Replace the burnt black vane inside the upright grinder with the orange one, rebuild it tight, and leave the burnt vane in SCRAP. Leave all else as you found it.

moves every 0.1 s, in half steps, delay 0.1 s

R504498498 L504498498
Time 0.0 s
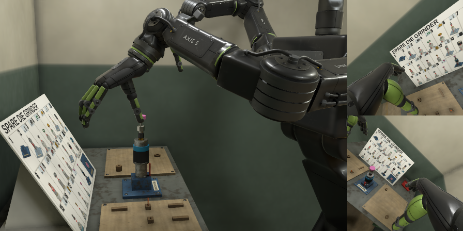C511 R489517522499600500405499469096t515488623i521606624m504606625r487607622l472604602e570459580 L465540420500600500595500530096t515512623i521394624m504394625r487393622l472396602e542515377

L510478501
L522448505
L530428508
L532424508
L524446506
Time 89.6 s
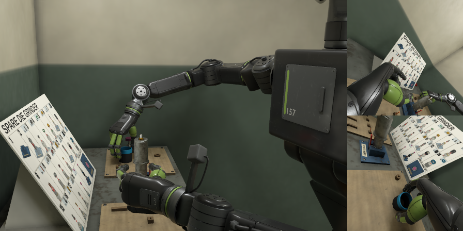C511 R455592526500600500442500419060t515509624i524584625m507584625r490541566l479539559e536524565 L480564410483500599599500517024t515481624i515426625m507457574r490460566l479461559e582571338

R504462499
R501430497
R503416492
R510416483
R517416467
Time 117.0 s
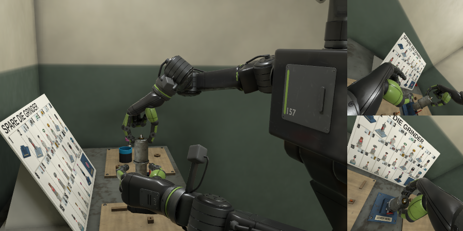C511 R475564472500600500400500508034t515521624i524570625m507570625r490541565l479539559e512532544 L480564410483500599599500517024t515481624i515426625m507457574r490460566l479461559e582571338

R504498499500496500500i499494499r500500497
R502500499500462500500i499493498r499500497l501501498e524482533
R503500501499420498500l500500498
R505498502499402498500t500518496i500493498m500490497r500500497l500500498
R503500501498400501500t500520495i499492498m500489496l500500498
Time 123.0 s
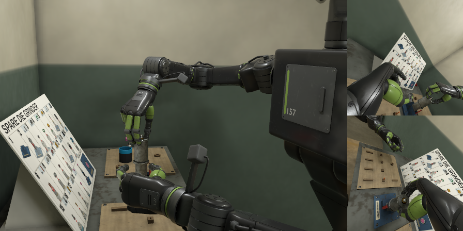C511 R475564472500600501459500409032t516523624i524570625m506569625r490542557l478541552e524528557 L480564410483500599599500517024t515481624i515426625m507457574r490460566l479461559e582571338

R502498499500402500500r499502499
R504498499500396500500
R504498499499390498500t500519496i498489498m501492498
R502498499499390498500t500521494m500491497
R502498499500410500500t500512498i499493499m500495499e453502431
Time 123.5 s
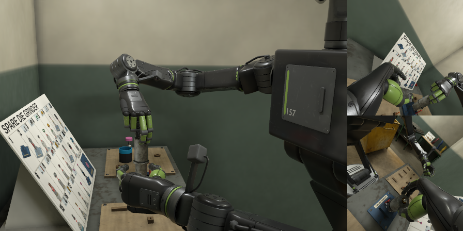C511 R475564472500600500553500415032t515523624i524570625m506570625r490543556l478542551e511533544 L480564410483500599599500517024t515481624i515426625m507457574r490460566l479461559e582571337

R504498499500454500500t500501500i500499500m499499500
Rt500498500i501502500m500502500
Rt500497500i500504500m500504500
R503498501501500502500t500493500i500508500m500509500r500499502l500499501
Rt500493500r500498505l500498504
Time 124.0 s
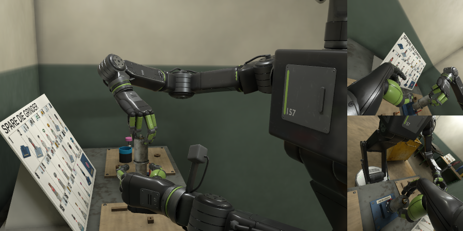C511 R475564472500600500576500435039t515519624i524573626m506573625r490543556l478542551e505533535 L480564410483500599599500517024t515481624i515426625m507457574r490460566l479461559e582571337

R502498499t500496500m500505500r500499504l501497504
Rr500498506l501499505
Rm501500500r500499505
Rr500499505l500501503
R502498499500522500500r500500502l500500502
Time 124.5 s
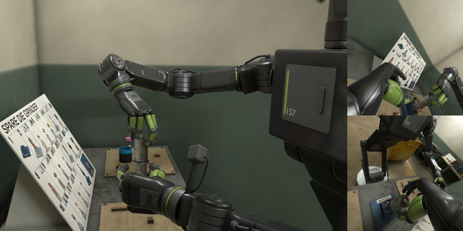C511 R475564472500600500576500435050t515514624i524579626m506579625r490540564l478539557e505533535 L480564410483500599599500517024t515481624i515426625m507457574r490460566l479461559e582571337

R502498499501564502500r500500502
R504498500503598501500r500500501l501500501
R505498502500608500500l501500501
R503498501498606501500e560476569
R501498497501602502500
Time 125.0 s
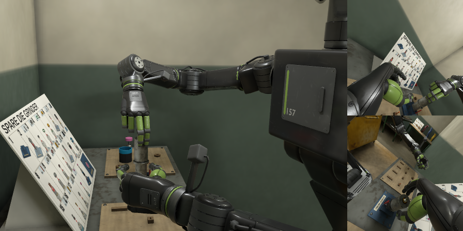C511 R475564472500600501512501401050t515514624i524579626m507579625r490540566l479539559e515532548 L480564410483500599599500517024t515481624i515426625m507457574r490460566l479461559e582571337

R503496497501598502500
R503496497499592503500
R503496497499588503500
R504498499500590500500
R502498499500594500500
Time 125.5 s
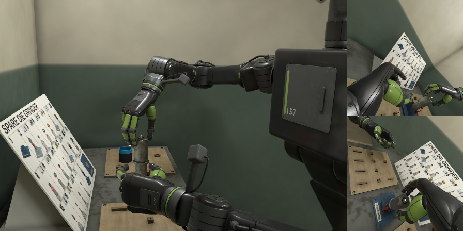C511 R475564472500600501430501428050t515514624i524579626m507579625r490540566l479539559e525527558 L480564410483500599599500517024t515481624i515426625m507457574r490460566l479461559e582571338

R501496497501598502500
R501496497501604502500
R501496497501590502500
R503498497503550501500
hold
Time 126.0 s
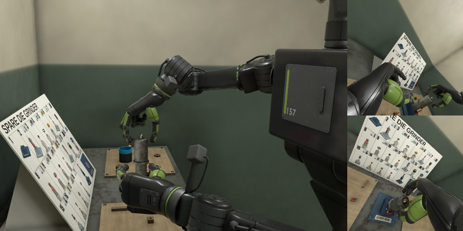C511 R475564472499600499400499505050t515514624i524579626m507579625r490540566l479539559e514532547 L480564410483500599599500517024t515481624i515426625m507457574r490460566l479461559e582571338

R503498503502502499500
hold
Rt500505500i500495500m500495500
hold
Rt500505500i500494500m500495500
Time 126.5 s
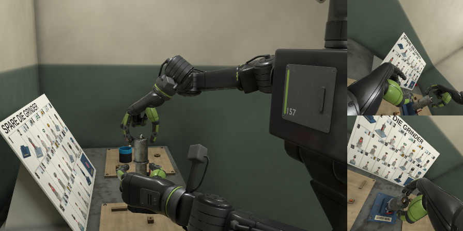C511 R475564472500600500400500508045t515516624i524576626m507576625r490540566l479539559e512532545 L480564410483500599599500517024t515481624i515426625m507457574r490460566l479461559e582571338

Rt500504500i500494500m500495500
Rt500504500i500494500m500495500
Rt500504500i500494500m500495500
Rt499500500i500499500m500495500
Rt500507499i499495499m500497499r500500499
R504498499t501516497i499492498m500494498r500500497l500500498
Rt501518496i499491497m499494497
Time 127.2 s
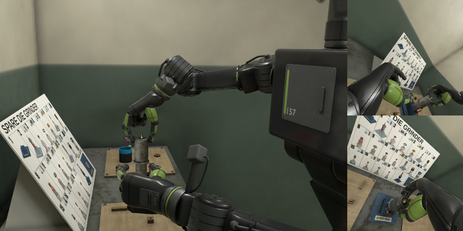C511 R475564472500600500400500508034t515520625i524570626m507569626r490540566l479539559e512532544 L480564410483500599599500517024t515481624i515426625m507457574r490460566l479461559e582571338

Rt501515497r500500497l501500497
Rr500500497
R502498499500484500500m500494498r500500497l501501498
R502498499499440498500t502515496r500500497l500500498
R504498500499406498500
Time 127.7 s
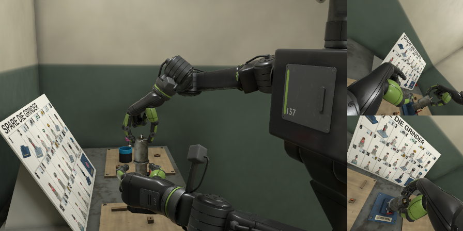C511 R475564472500600500400500503032t515522624i524569625m506569625r490540561l479540556e513532546 L480564410483500599599500517024t515481624i515426625m507457574r490460566l479461559e582571338

R505498502498400501500t501518496i498491498m500493498r500501497l500500498
R503498501498404501500t500519495i498489498m500491497l500501498
R502498499497408499500t500520495i498488497r500501498l500501498
R502498499497410499500r500501498l500501498
R502498499498410501500
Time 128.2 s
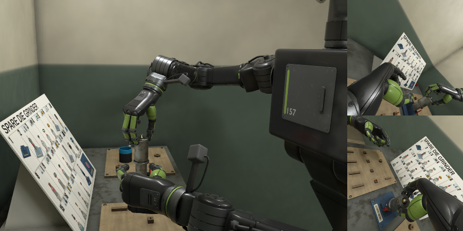C511 R475564472500600501435501424032t516523624i524569625m505569625r490541558l478540553e524528557 L480564410483500599599500517024t515481624i515426625m507457574r490460566l479461559e582571338

R502498499500406500500r500501499l500501499
R503498501499402498500
R502498499499398498500e445514444
R502498499498392501500
R502498499498390501500
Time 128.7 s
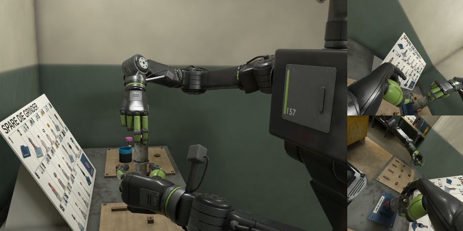C511 R475564472501600500520500402031t516522624i524569625m505569625r490542556l478542551e516531549 L480564410483500599599500517024t515481624i515426625m507457574r490460566l479461559e582571338

R504498499500404500500t500513497i499492498m501494498
R504498499500444500500t500503500i500498500m500499500
Rt500499500i500502500m500502500
Rt500497500i500504500m499504500
R503498501t500494500i500507500m500507500r500500501l500500501
